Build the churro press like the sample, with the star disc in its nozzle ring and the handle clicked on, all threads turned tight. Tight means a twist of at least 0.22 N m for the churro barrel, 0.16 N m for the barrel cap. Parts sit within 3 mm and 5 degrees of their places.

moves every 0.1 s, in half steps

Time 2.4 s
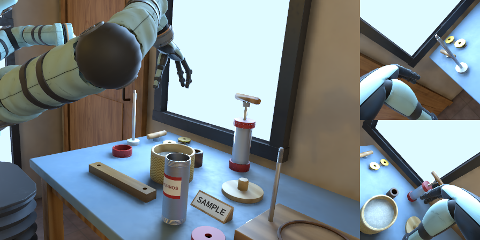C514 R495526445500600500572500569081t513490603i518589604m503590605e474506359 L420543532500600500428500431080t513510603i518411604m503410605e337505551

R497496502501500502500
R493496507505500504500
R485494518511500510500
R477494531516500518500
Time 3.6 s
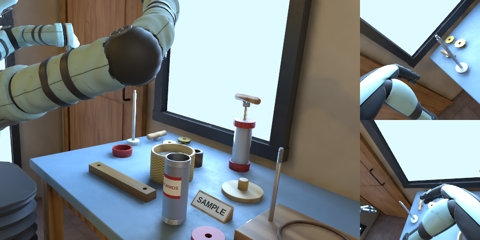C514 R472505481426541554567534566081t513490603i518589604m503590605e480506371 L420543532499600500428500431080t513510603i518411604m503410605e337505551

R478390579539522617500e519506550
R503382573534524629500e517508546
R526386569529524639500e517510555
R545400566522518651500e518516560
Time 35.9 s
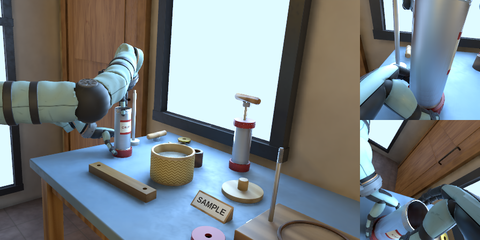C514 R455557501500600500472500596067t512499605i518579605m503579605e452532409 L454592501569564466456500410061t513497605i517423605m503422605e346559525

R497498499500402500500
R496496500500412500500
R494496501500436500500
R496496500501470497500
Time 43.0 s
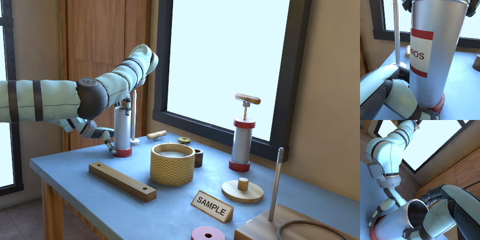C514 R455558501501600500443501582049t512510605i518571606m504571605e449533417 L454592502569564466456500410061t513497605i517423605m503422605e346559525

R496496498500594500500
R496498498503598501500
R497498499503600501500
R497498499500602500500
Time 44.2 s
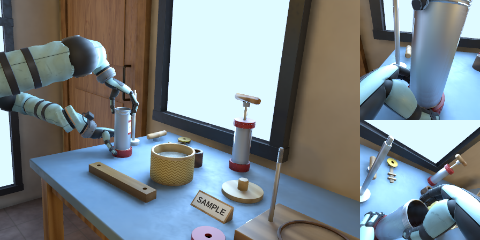C514 R455558501500600501600500492049t513510604i518571606m504571605e439509428 L454592501569564466456500410061t513496605i517423605m503422605e346559525

R497496499497580499500
R497496499500548500500
hold
hold
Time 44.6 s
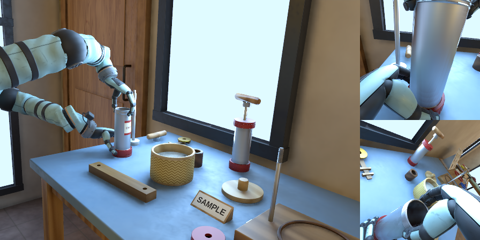C514 R455558501500600500589500455049t513510604i518571606m504571605e431507437 L454592502569564466456500410061t513497605i517423605m503422605e346559525

Lt500473497i500518500m500509500
hold
Rt501513499i499491500m500496500
Rt499500500i500499500m500500501
R499496498500502500500t500499500i500501500m500501500
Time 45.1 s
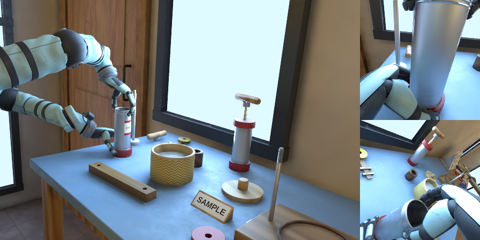C514 R455558501500600500589500455050t513508605i518572606m504571606e431507437 L454592502569564466456500410061t512496605i518423606m503422605e346559525

Rt500499500i500502500m500502500
R496498498500482500500t500499500i500502500m500502499
R496498498500452500500t500498500i500503500m500503500
R498498497500426500500t500492500i500507500m500507500
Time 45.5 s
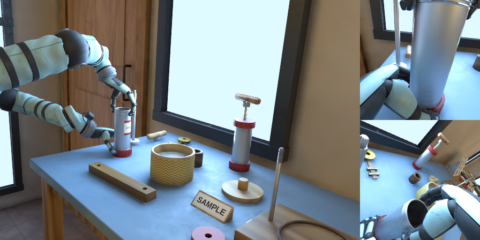C514 R455558501500600500595500470055t513506605i518574606m503574605e434507433 L454592502569564466456500410061t512496605i518423606m503422605e346559525

R500496496500408500500t500493500m500505500
R499496498500402500500i500503500
R499496498501400502500t500499500i500499500
R499498498501398502500
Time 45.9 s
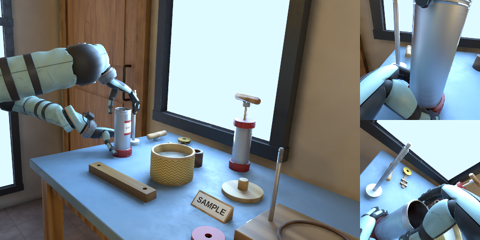C514 R455558501500600500591500541067t513500605i518579606m503579605e446515417 L454592501569564466456500410061t512496605i518423606m503422605e346559525

R499498498500400500500
R497498499500400500500
R497498499501400502500
R499498498501400502500
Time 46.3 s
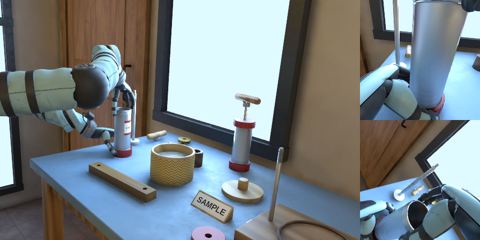C514 R455558501501600500546500589066t513500605i518578606m503579605e452525406 L454592501569564466456500410061t512496605i518423606m503422605e346559525

R499498498499398503500 Lt502473496i499518499
R497498499498398501500
R496498500500400500500
R496498500500404500500
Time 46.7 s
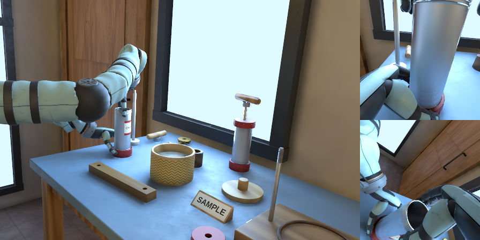C514 R455558501500600500463500593066t513500605i518578606m503579605e451533412 L454592501569564466456500410061t512496604i518423605m503422605e346559525

R496498500500410500500
R496496500502434499500
R496496500502470499500
R496496498499494498500
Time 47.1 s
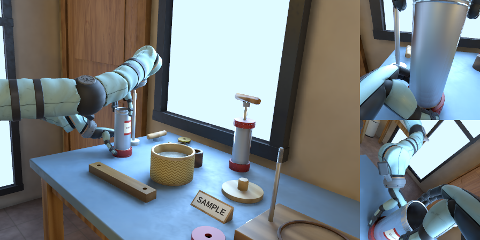C514 R455558501500600501424499565066t513500605i518578606m503579605e446532423 L454592502569564466456500410061t513496604i518423605m503422605e346559525

hold
hold
Rt500505500i499496500m500495500
Rt500510500i499491500m500489500
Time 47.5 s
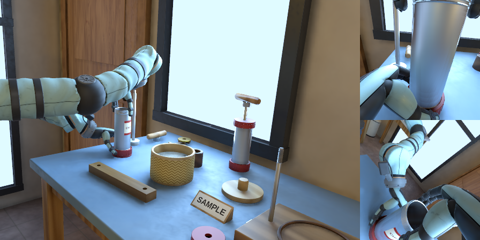C514 R455558501500600500424500565064t513501605i518577606m503578605e446532424 L454592501569564466456500410061t513496604i518423605m503422605e346559525

Rt500511500i500490500m500489500
Rt500503500i500492500m500495500
Rt500502500i500500499m500499500
R497498499500506500500t501512499i500495499m500496499
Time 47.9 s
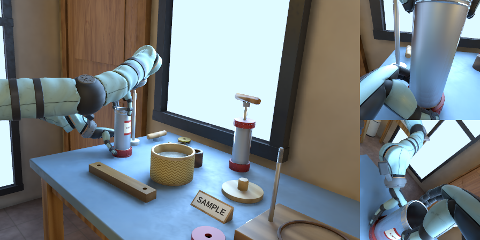C514 R455558501500600500424500566052t513506605i518571606m503570606e446532424 L454592501569564466456500410061t513496604i518423605m503422605e346559525

R497498499500532500500t501523497i500489499m500493498
R498496497500562500500t501525496i499486499m500492498
R498496497500584500500t502526495i499484498m500489498
R496496498502596499500i499483498
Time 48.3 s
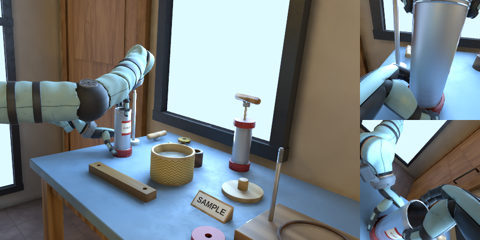C514 R455558501500600499457501591049t512509604i518570605m503570605e450533413 L454592501569564466456500410061t513496604i518423605m503422605e346559525

R496496498502600499500
R496496500501600502500
R496496500501600502500
R496498500500600500500
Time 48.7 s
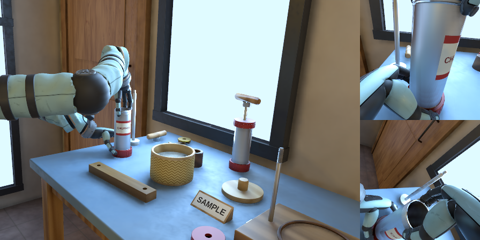C514 R455558501500600500531500595048t512509604i518570605m503570605e452526406 L454592501569564466456500410061t512497604i518423605m503422605e346559525

R496498500499600498500
R498496501499602498500
R498496501499602498500
R497498499499602498500
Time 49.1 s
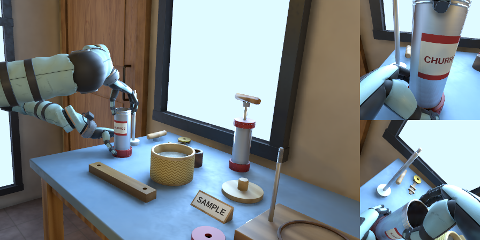C514 R455558501500600500588500547048t512509604i518570605m503570605e447516416 L454592501569564466456500410061t512497604i518423605m503422605e346559525

R497496499499602498500
R497496499499600498500
R497496499497592499500
R497496499497580499500
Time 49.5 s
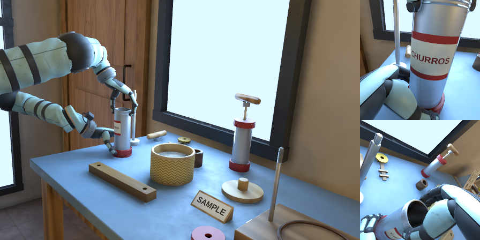C514 R455558501500600500597500475048t512509604i518570605m503569605e436508432 L454592501569564466456500410061t512497604i518423605m503422605e346559525

R496496498499548498500
R496496498
R498496497500502500500
hold
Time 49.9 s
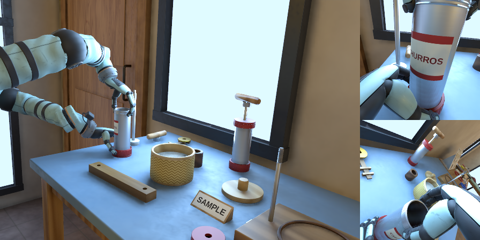C514 R455558501500600500589500455048t513509604i518570605m503569605e431507437 L454592502569564466456500410061t512497604i518423605m503422605e346559525

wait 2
Rt501513499i500492500m500495500
Rt500499500i500499500m500499500
R496496498500502500500i500501500m500501500
R497496499500496500500t500499500i500501500m500501500
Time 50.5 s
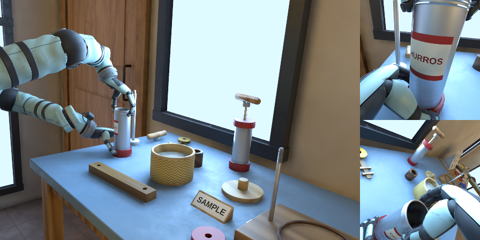C514 R455558501500600500589500455052t513506604i518571605m503570605e431507437 L454592502569564466456500410061t512497604i518423605m503422605e346559525

R497498499500468500500t500499500i500502500m500502500
R498498497500438500500t500498500i500502500m500503500
R500496496500416500500t500492500i500508500m500509500
R498496497500404500500t500493500
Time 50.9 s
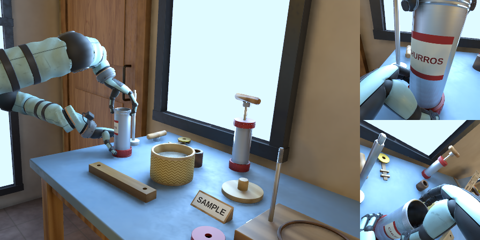C514 R455558501500600499600500495059t513504605i518576606m503575606e439509428 L454592502569564466456500410061t513496604i518423605m503422605e346559525

R499498498501400502500t500496500i500504500m500504500
R499498498501400502500i500499500
R499496498500400500500
R499496498500400500500
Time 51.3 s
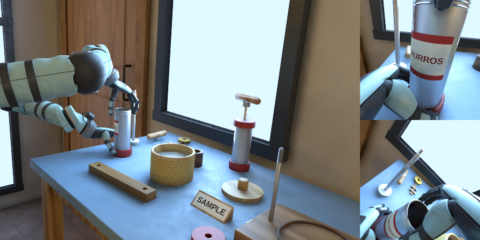C514 R455558501501600499576500565067t513499605i518579606m503579606e449519412 L454592501569564466456500410061t513496604i518423605m503422605e346559525

R497498499501398502500
R497500499501398502500
R499498498501400502500m501499500
R498498501501400502500
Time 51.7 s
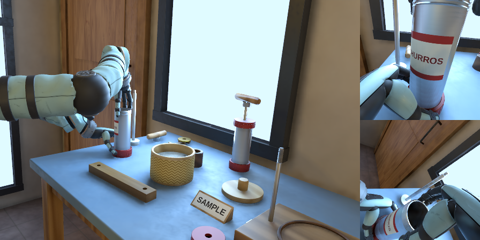C514 R455558501501600500510500600067t513499605i518578606m503579606e452529406 L454592501569564466456500410061t513496604i518423605m503422605e346559525

R498498501500400500500
R497498499500400500500
R496498500500406500500
R496498500500420500500
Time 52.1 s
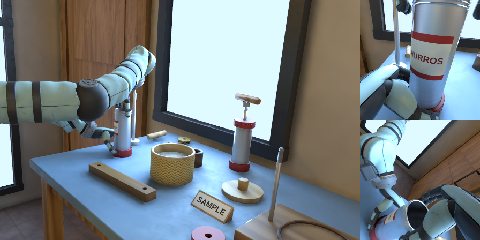C514 R455558501500600500440500580066t513499605i518578606m504578606e449533417 L454592501569564466456500410061t513496604i518423605m503422605e346559525

R494496499499452498500
hold
hold
Lt503473497m501509499
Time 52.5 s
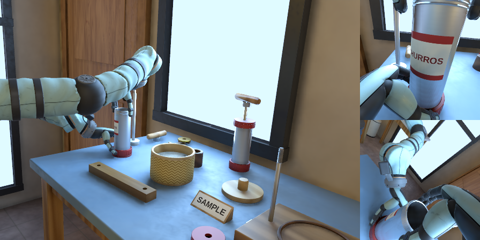C514 R455558501500600500424500565066t513499605i518578606m504578606e446532423 L454592501569564466456500410061t513496604i518423605m503422605e346559525

Rt500502500i500498500m500498500
Rt500508500i500493500m500492500
R499496498t500512500i500489500m500489500
R499496498t500503500i500499500m500499500
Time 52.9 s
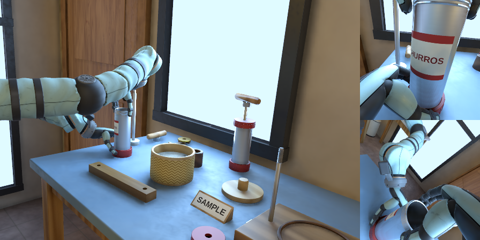C514 R455558501500600500425500566053t513506605i518572606m504572606e446532424 L454592501569564466456500410061t513497604i518423605m504423605e346559525

Rt500510500i500495500m500498500
Rt501519498i499489499m500495499
R497498499500506500500t501524496i499484498m500492498
R497498499500532500500i499484498m500492498
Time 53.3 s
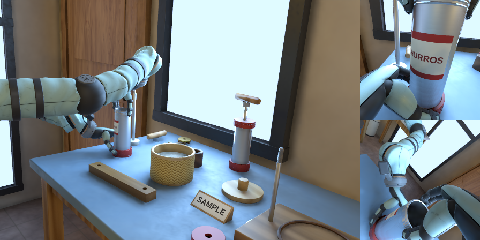C514 R455558501500600500426500567049t512509605i518571605m504571605e446532423 L454592501569564466456500410061t514497604i518423605m504423605e346559525

R496498498500562500500t502524495i499482497m500489498
R496496498502584499500
R498496497502594499500m500490499
R497496499503598501500t502526496
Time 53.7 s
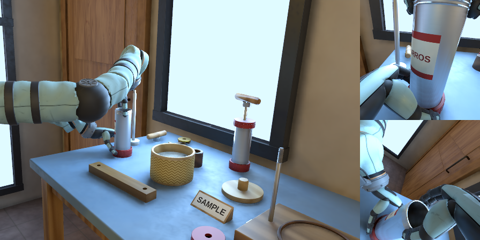C514 R455558501501600499475501597049t512509604i518570605m503570605e452532409 L454592501569564466456500410061t514497604i518423605m504423605e346559525

R496496500501600502500
R496496500500602500500
R497498499500602500500t502525495i500484498m500492498
R497498499500600500500
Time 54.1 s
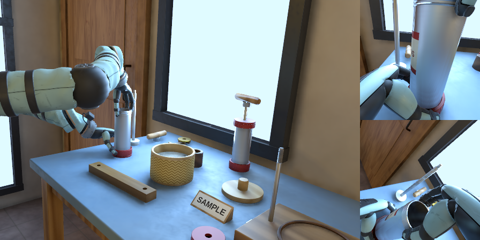C514 R455558501500600499549500587049t512509605i518570605m503570605e451523407 L454592501569564466456500410061t513497604i518423605m504423605e346559525

R497498499500600500500
R498496501502602499500
R498496501500602500500
R496498500500602500500
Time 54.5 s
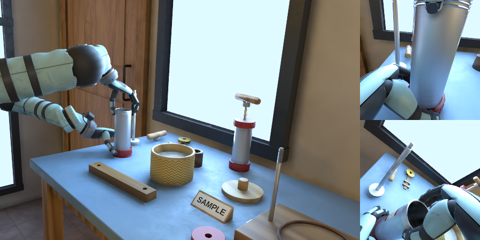C514 R455559501499600500596500529049t512509604i519570605m503570605e445513419 L454592501569564466456500410061t513497604i518424605m504423605e346559525

R494498499499600498500
R496496498499594498500
R497496499500580500500
R497496499500548500500 Lt501473497
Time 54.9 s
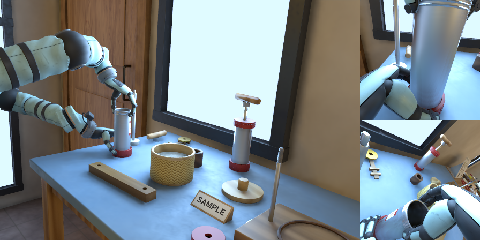C514 R455559501500600500592500462049t512509604i519570605m503570605e433507435 L454592501569564466456500410061t513497604i518424605m504423605e346559525

hold
hold
hold
hold
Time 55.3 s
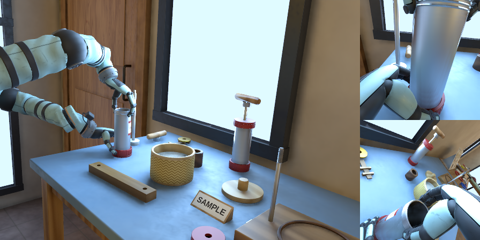C514 R455559501500600500589500455049t512509604i519570605m503570605e431507437 L454592502569564466456500410061t513497604i518424605m504423605e346559525

Rt502519498i499488499m500493499
R496496498500502500500t501507500i499496500m500498500
Rt500499500i500501500m500501500
R496496498500494500500t500499500i500501500m500501500
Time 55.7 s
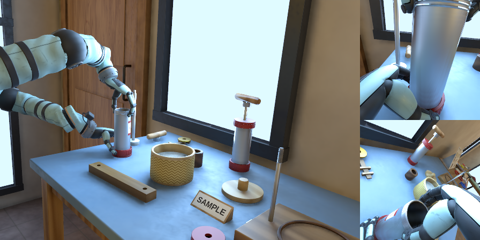C514 R455559501500600500589500455052t512507604i518571605m503571605e431507437 L454592502569564466456500410061t513497604i518424605m504423605e346559525

R499496498500468500500t500499500i500502500m500502500
R499498498500438500500t500498500i500502500m500502500
R498498497500416500500t500494500i500505500m500506500
R498496497500404500500t500492500i500507500m500507500
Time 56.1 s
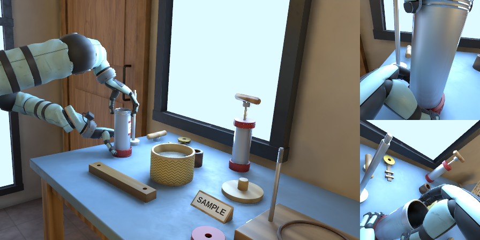C514 R455559501500600500600500504060t513503605i518575605m503576605e439509428 L454592502569564466456500410061t513497604i518424605m504423605e346559525

R498496497500400500500t500495500i500505500m500504500
R499498498501400502500
R499498498501398502500
R499498498500398500500t500501500i499500500
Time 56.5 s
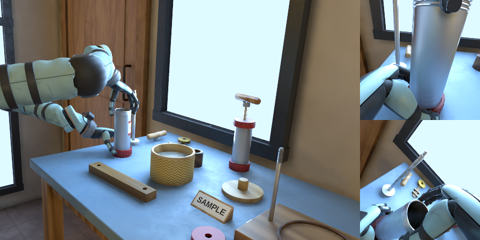C514 R455559501500600499569500572067t512499604i518579605m503578605e449519412 L454592501569564466456500410061t513497604i518424605m504423605e346559525

R499498498501400502500
R497498499501400502500
R497498499501400502500
R497498499501400502500
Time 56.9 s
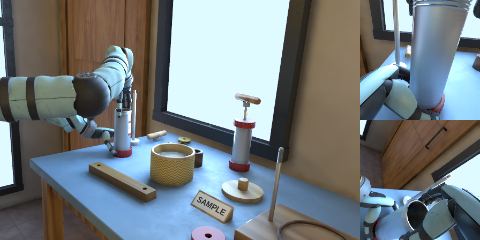C514 R455559501500600500500500600066t512500604i517579605m503578605e452528406 L454592501569564466456500410061t513497604i518424605m504423605e346559525

R497498499500398500500
R497498499500400500500
R496498500500408500500
R496496500500420500500
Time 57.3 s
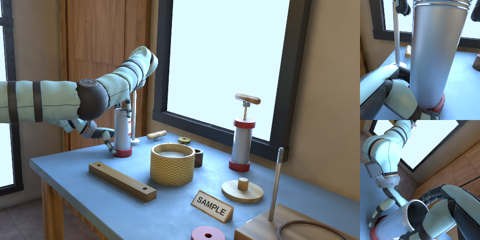C514 R455559501500600500434500575066t512500604i517579605m503578605e449533417 L454592501569564466456500410061t513497604i518424605m504423605e346559525

R496496500502452499500
R494496499501484497500
R498496497499498498500
R498496497
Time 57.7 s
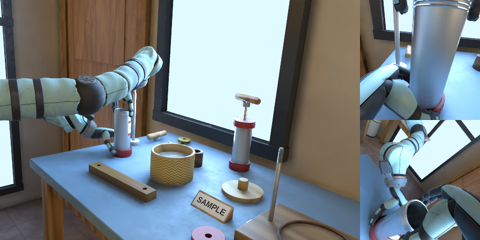C514 R455559501500600500424500565066t512500604i517579605m503578605e446532423 L454592501569564466456500410061t513497604i518424605m504423605e346559525

hold
Rt500503500i500497500m500497500
Rt500508500i500492500m500492500
R496498498499502498500t500511500i500488500m500489500
Rt500506500i500497500m500498500
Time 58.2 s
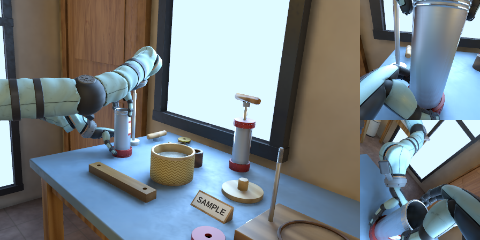C514 R455559501500600500425500566053t512506605i517572605m503571605e446532423 L454592501569564466456500410061t513497604i518424605m504423605e346559525

Rt501514499i500493500m500497499
Rt502523497i500487499m500494499
R496496498500506500500t502524497i500485499m500493499
R496496498500532500500t502525496i500482498m500490499
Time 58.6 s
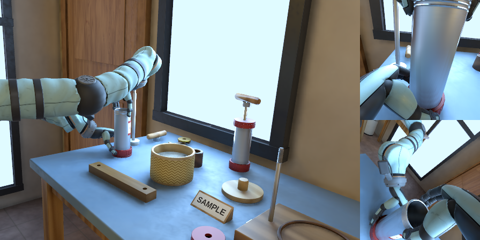C514 R455559501501600500428501570049t512509605i518571606m503571605e446532423 L454592501569564466456500410061t513497604i518424605m504423605e346559525

R497498499500564500500t502525495
R496498498500588500500
R496496498500602500500t503526495
R496498500502606499500
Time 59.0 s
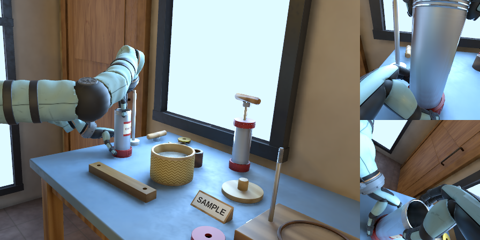C514 R455559501500600499488501599049t512509605i519570606m503570605e452531409 L454592501569564466456500410061t513497604i518424605m504423605e346559525

R496498500502606499500 Lt503472497i499517500
R496498500500606500500
R497498502500606500500
R497498502499598498500
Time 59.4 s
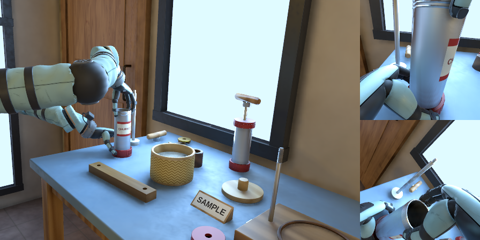C514 R455559501499600500563501578049t512509605i518570606m503570605e451522408 L454592501569564466456500410061t513497604i518423606m504422605e346559525

R496496500501584497500
R497496499501552497500
Rt507525495i498483497
hold
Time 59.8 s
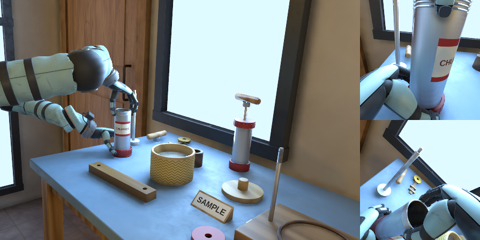C514 R455559501500600500583500555049t511509604i519570606m503570605e448517414 L454592502569564466455500410061t513497604i518423606m504422605e346559525

hold
R497498499498538501500
R497498499500570500500
R496496500499552498500
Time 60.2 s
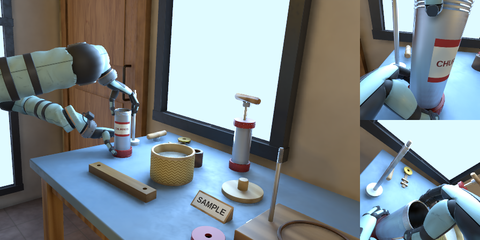C514 R455559501500600500596500528048t509509604i519569605m503571605e445514419 L454592501568564465455500411061t512497604i518423606m504422605e346558525

R497496499499520498500
Rt511524496i498485498m500490498
Rt512523496i498486498
Rt512523497i498487499 Lt506473497i498517499m499509500
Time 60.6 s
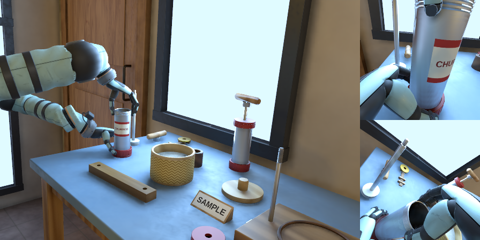C514 R455559501500600500597500525049t509509604i519569605m504571605e444513421 L454592501568564465455500411061t511497604i518423606m504422605e346558526

Rt512522497m499491499
Rt506511500i499494500m500496500
R497498499500504500500t499500500i500500499m500500501
Rt499499500i500501500m500501500
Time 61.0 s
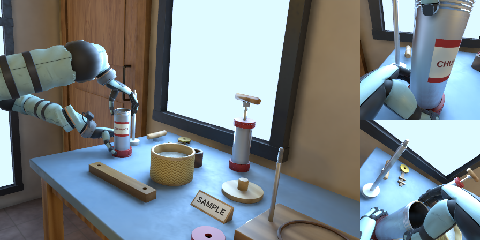C514 R455559501501600500597500525051t509507604i519570605m504572606e444513421 L454592501568564465455500411061t513497604i518424606m504422606e346558526

Rt499499500i500502500m500501500
R499486498t500498499i500502500m500502499
R498464497t500498500i500502500m500503500
R498446508506500501500t501492500i499508500m500508500
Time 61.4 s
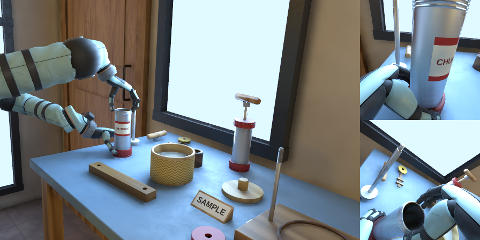C514 R455554501500600500597500524057t509505604i519574605m504575606e444511421 L454592502569564466456500410061t515497604i517424605m503423606e346559525

R502440527514500503500t503491501i498511500m500508500
R508442551525500506500t503494500i499506500m499505499
R513446574533502508500
R515450585539502509500t502500500i500498500
